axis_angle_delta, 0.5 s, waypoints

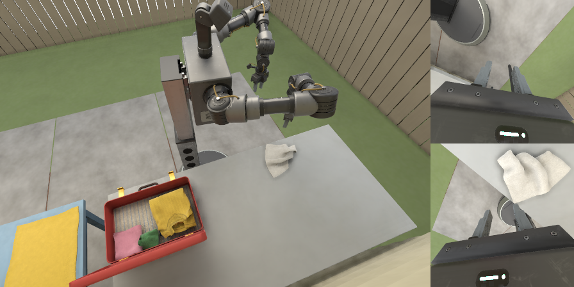R 469 -144 201, 0 0 -100, -48 -88 0, 47. L 399 167 201, 0 0 -100, 88 48 0, 44. Base. Camera -45 -861 1146, 8 57 -82, 98 -18 -3

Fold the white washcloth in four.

right position: -0.2 -0.1 0.1; rotation: -0.06 -0.15 -0.99 0.5
left position: -0.1 -0.1 0.0; rotation: 0.14 -0.99 -0.02 0.1
base: 0.0 0.0 -8.3
